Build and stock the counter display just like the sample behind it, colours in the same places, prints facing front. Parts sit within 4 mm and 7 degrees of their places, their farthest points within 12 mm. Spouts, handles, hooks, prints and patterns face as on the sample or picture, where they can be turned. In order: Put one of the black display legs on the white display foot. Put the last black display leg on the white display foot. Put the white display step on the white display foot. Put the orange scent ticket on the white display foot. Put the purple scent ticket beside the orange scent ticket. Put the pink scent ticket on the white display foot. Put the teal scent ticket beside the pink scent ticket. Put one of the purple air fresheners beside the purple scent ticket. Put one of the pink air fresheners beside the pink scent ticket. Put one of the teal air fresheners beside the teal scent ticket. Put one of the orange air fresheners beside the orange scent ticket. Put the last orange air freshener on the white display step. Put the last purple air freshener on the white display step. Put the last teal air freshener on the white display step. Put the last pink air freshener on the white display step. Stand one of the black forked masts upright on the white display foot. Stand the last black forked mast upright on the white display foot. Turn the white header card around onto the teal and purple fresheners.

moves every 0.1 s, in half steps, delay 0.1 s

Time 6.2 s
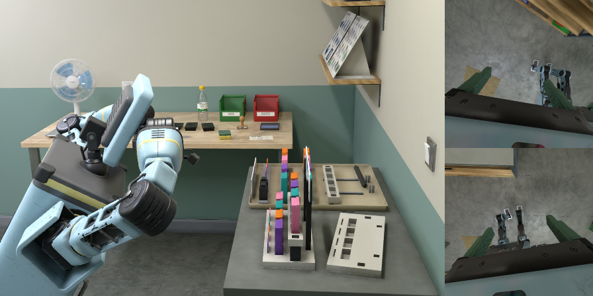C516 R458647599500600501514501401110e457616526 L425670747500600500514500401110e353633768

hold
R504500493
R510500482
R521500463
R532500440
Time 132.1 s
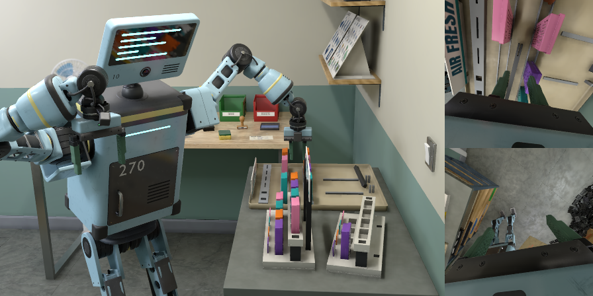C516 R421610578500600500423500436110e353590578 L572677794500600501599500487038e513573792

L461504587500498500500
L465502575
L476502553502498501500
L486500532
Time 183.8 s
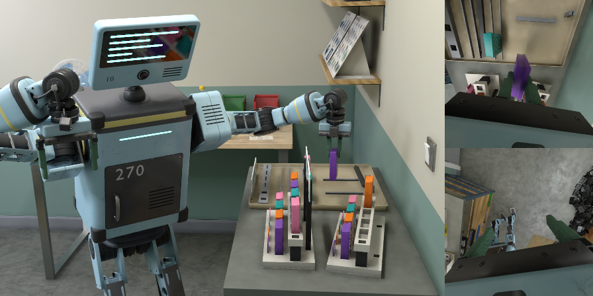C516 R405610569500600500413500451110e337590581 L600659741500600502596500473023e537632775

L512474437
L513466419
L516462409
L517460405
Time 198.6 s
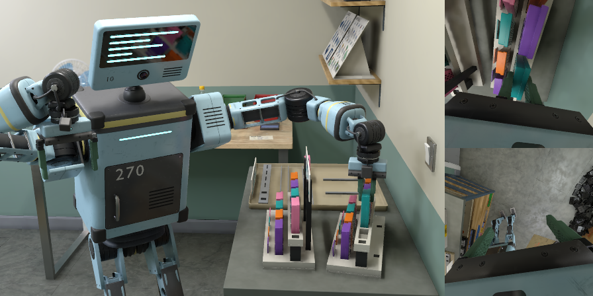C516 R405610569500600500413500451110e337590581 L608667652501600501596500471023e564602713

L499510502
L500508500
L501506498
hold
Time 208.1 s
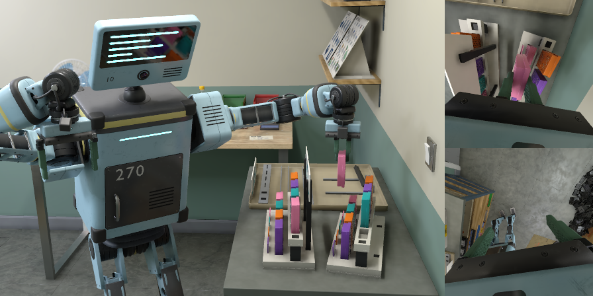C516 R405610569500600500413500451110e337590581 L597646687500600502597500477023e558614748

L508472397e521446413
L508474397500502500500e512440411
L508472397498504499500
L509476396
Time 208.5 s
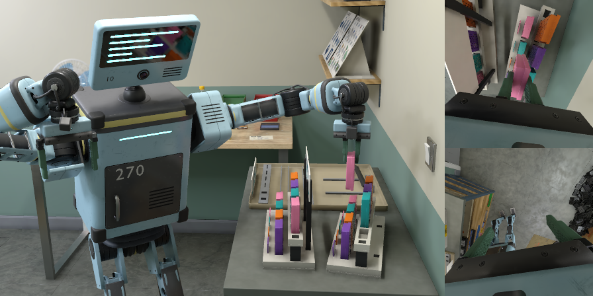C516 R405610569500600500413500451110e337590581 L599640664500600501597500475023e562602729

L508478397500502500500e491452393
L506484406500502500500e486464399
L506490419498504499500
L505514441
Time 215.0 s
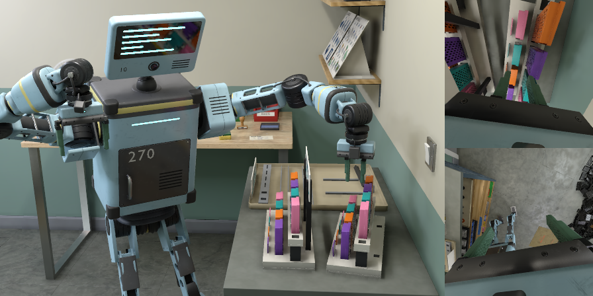C516 R402610620500600500410500456110e336590632 L603657671501600501594499466034e564595734

B444538488
B444537488
B446536489
B448535489
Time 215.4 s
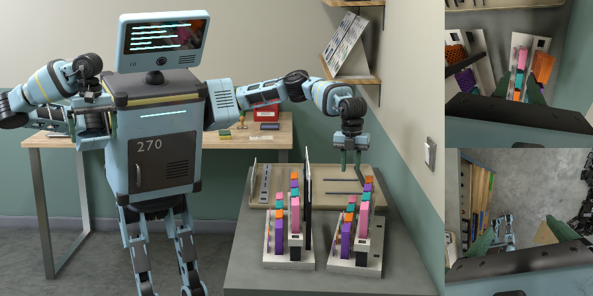C516 R402610647500600500409500459110e336590665 L605657691501600501593499463034e569595759

B451533490
B455530490
B459527491
B464524493
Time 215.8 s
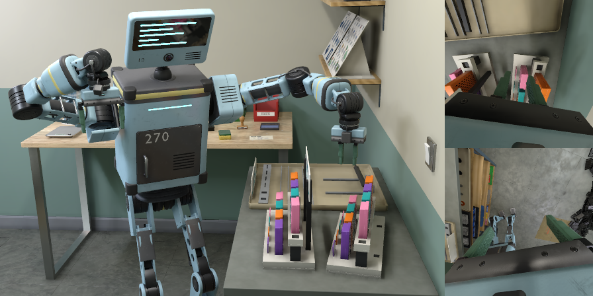C516 R403610674500600500408500462110e338590694 L607657712501600500592499460034e573595780

B470521494
B476517495
B482512496
B488507497
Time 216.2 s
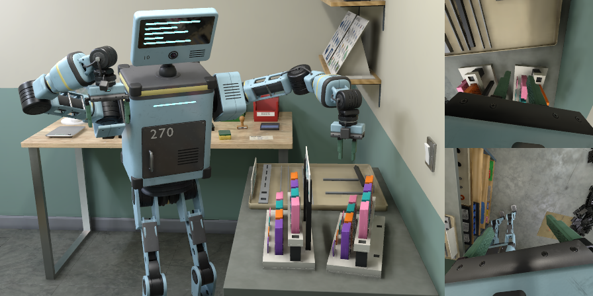C516 R405610692500600499407500464110e339590712 L609657726501600500591499458034e576595794

hold
hold
hold
hold
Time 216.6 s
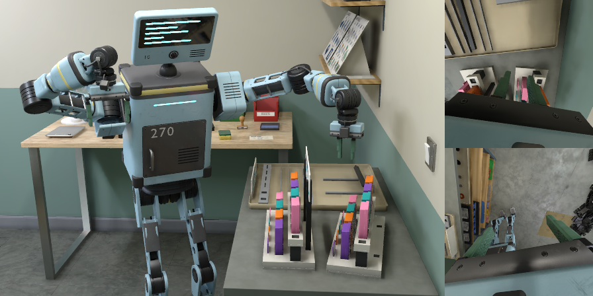C516 R404610694500600500407500464110e339590716 L609657727501600500591499457034e577595797

hold
hold
hold
hold
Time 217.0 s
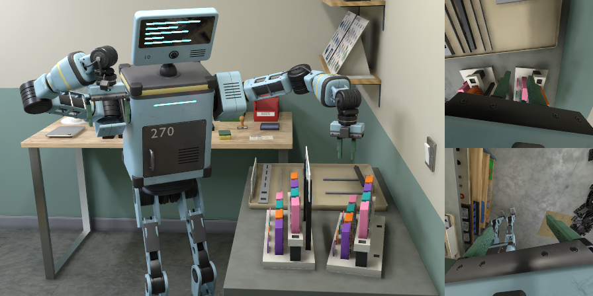C516 R404610694500600500407500464110e339590716 L609657727501600500591499457034e577595797

L504504508
L509508523497498500500
L517516545493496502500
L521524562490494502500
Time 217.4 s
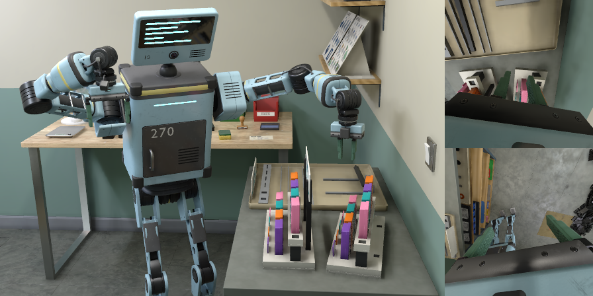C516 R404610694500600500407500464110e339590716 L610658729501600500591499458034e578595799

L525532579489492504500
L529534587488492505500
L531536591488492505500
L531536591488492505500
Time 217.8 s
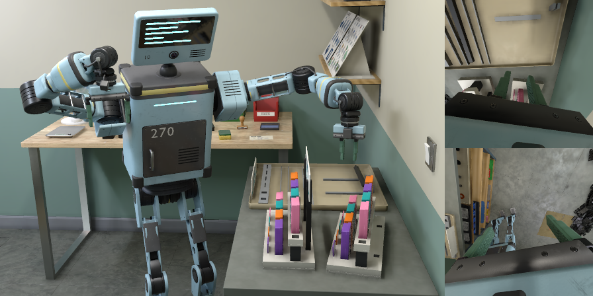C516 R404610694500600500407500464110e339590716 L616665748498600490593498464034e583600819

L532536590487492502500
L532534590487492502500
L531534591488492505500
L531536591488492505500
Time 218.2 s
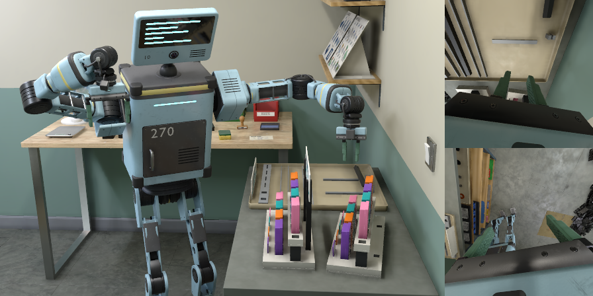C516 R404610694500600500407500464110e339590716 L621672766497598481595497469034e584611841

L532536590489490504500
L532536590489490504500e474554565
L532534590487492502500e472546558
L533534591487492502500e472544549
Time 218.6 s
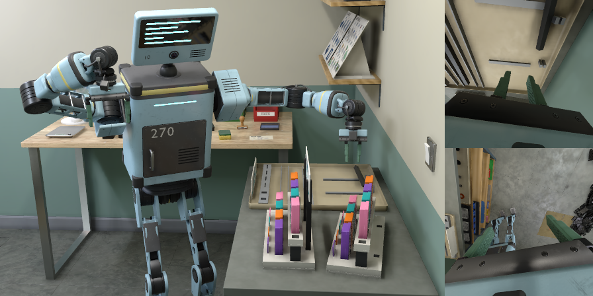C516 R404610694500600500407500464110e339590716 L629681788495596471597498477034e579625858

L533534591487492502500e471546541
L532534590489492504500e476534532
L532538590489492504500
L533536591489492504500
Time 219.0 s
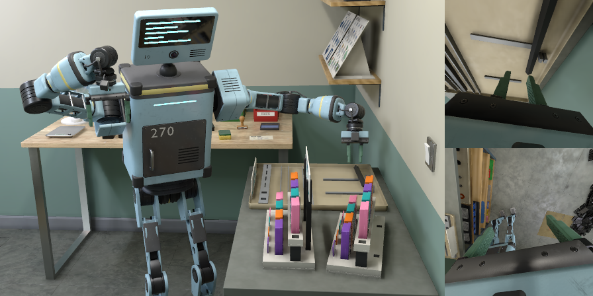C516 R404610694500600500407500464110e339590716 L636689809495592462598499483034e572634867

L532532590487490502500
L532534590487490502500
L531530581489492504500
L526526569492494504500
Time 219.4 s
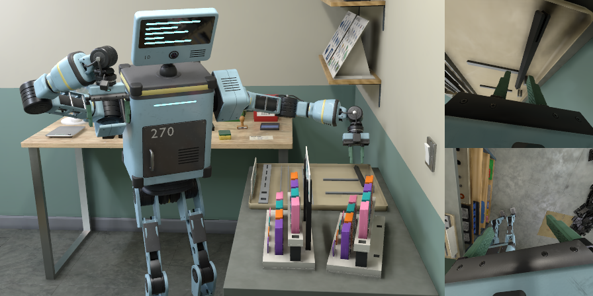C516 R404610694500600500407500464110e339590716 L642696829495588452599500490034e569639870

L520518548494496500500
L512512529497496500500
L505506512
L502502504500500500500
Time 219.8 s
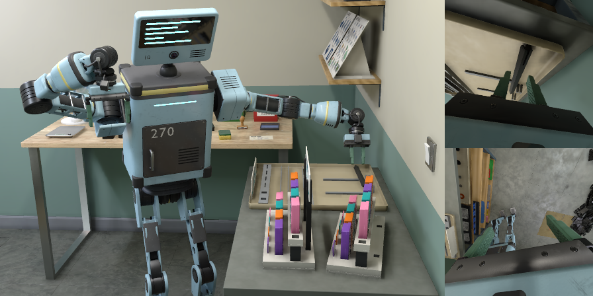C516 R404610694500600500407500464110e339590716 L645700838496586449600501493034e572640865

hold
hold
hold
hold
L500508500
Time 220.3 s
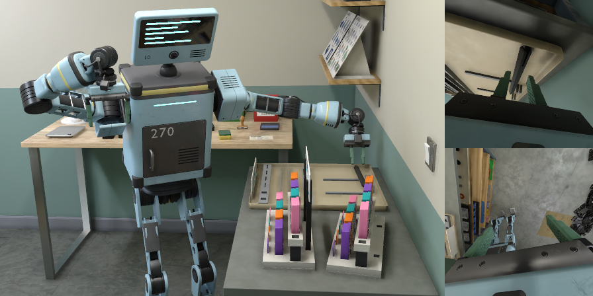C516 R404610694500600500407500464110e339590716 L646700838496586449600501493034e572639865

L499518502
L499530502
L500536500
L502530501
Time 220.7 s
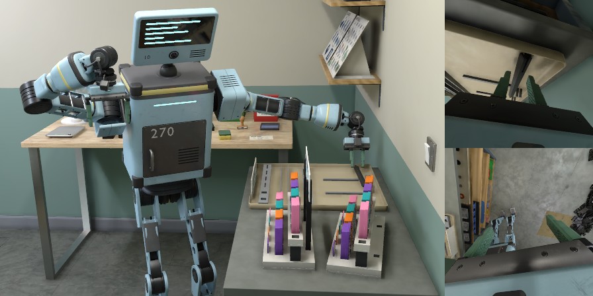C516 R404610694500600500407500464110e339590716 L645705838495586449600501493034e572641864

L502520501
L500510500
hold
hold
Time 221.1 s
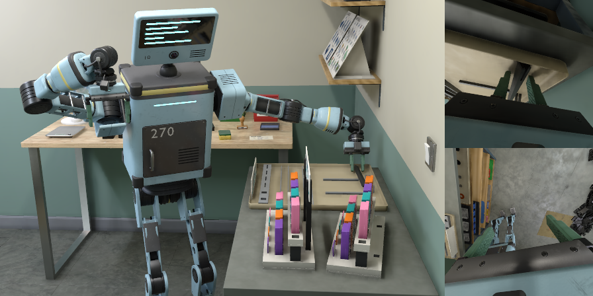C516 R404610694500600500407500464110e339590716 L645709838496586449600501492034e573643860

L500500500501498498466
hold
L500500500500500500500
hold
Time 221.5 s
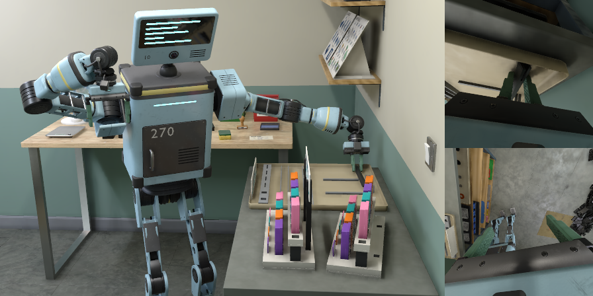C516 R404610694500600500407500464110e339590716 L645709838496586449600500493021e573643862

hold
hold
L500490500
L500474500
